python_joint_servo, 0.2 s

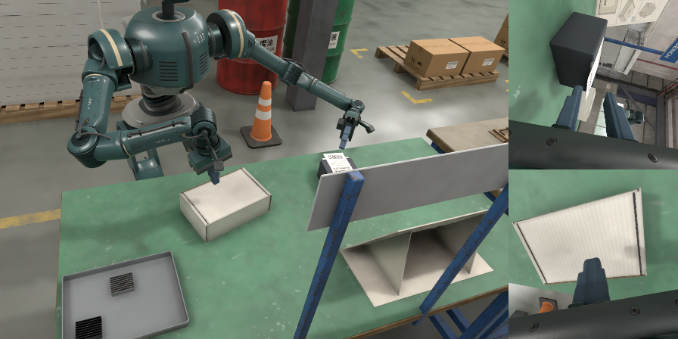R joints 68 33 -62 99 79 -99 62, 468 -112 943, 0 18 -98, -4 -98 -18, 0. L joints 23 54 -15 46 138 -85 -13, 495 446 872, 50 -85 -17, 8 -15 99, 30. Torso joints 379. Base. Camera 1131 -572 1679, -56 51 -65, 62 78 9
right.servo_j([1.186, 0.584, -1.077, 1.736, 1.377, -1.725, 1.090])
right.gripper.move(0.000)
left.servo_j([0.405, 0.936, -0.257, 0.811, 2.417, -1.480, -0.231])
left.gripper.move(0.030)
torso.move(0.379)
base.move(0.000, 0.000, 0.000)

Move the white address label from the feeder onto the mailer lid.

right.servo_j([1.187, 0.584, -1.077, 1.735, 1.377, -1.725, 1.090])
left.servo_j([0.429, 0.926, -0.268, 0.779, 2.403, -1.492, -0.238])
